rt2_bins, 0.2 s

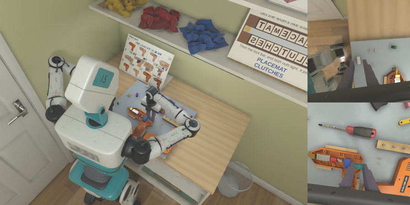R 418 -131 81, 0 0 -100, -15 -99 0, 25. L 315 131 80, 0 0 -100, 100 -10 0, 28. Base. Camera -360 -444 1342, 57 22 -79, 41 -91 4

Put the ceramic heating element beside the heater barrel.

0 128 130 123 128 129 126 213 128 128 128 128 128 128 199 128 128 128
